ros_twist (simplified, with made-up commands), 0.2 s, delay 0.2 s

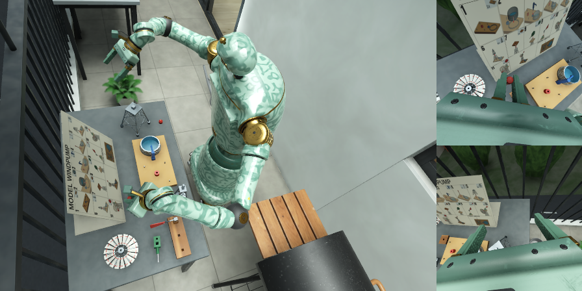R 597 -232 318, 70 18 -69, 25 -97 1, 103. L 626 312 216, 46 -44 -77, -69 -72 0, 13. Base. Camera 605 663 1144, -33 -44 -83, -92 33 20

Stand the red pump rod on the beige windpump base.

right_twist: {linear: {x: 0.000, y: 0.000, z: 0.000}, angular: {x: 0.00, y: 0.00, z: 0.00}}
right_gripper: {position: 0.103}
left_twist: {linear: {x: -0.127, y: -0.182, z: -0.055}, angular: {x: 0.02, y: -0.01, z: -0.64}}
left_gripper: {position: 0.000}
cmd_vel: {linear: {x: 0.000, y: 0.000}, angular: {z: 0.00}}
